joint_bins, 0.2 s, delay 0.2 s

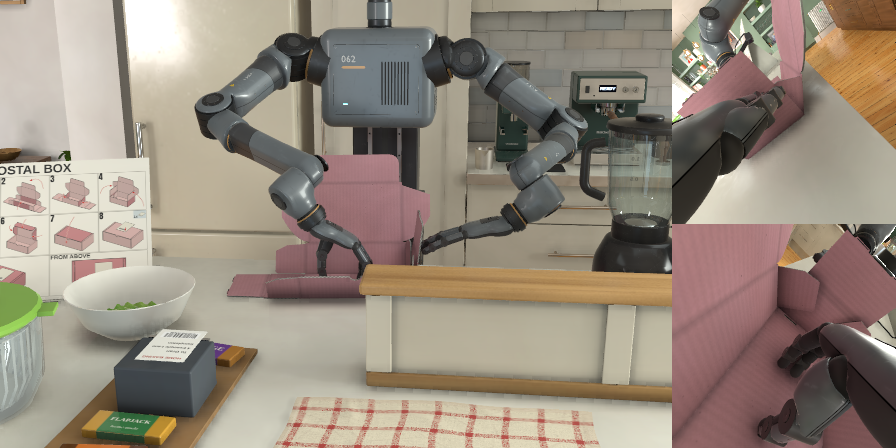R joints 55 41 -71 88 98 -51 -56, 524 -22 934, 1 1 -100, -17 99 0, 61, tips 17 8 124, 27 85 125, 6 85 125, -16 85 121. L joints 8 57 -21 100 107 -64 -76, 469 237 948, 5 -28 -96, -11 95 -28, 28, tips 58 -103 74, 33 -143 96, 6 -152 101, -22 -144 97. Torso joints 813. Base. Camera 2123 259 1515, -95 -17 -27, -18 98 -2

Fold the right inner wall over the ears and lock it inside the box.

128 128 128 128 128 128 129 120 128 128 128 128 127 128 128 128 128 128 128 128 128 128 128 128 128 128 128 77 128 128 128 128 128 128 128 128 128 128 128 128 128 128 128 128
